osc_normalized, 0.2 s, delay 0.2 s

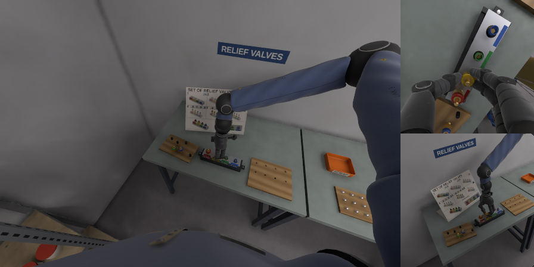R 616 -43 72, 0 1 -100, -99 -15 0, 17, tips 0 -22 175, 15 13 176, -15 21 178. Base. Camera 134 4 822, 63 8 -77, 12 -99 0

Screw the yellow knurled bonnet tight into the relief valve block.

[0.000, 0.000, 0.000, 0.000, 0.000, 0.000, 0.71, 0.000, -0.121, 0.042, 0.000, 0.063, 0.020, 0.000, 0.142, 0.044, 0.000, 0.000, 0.000]
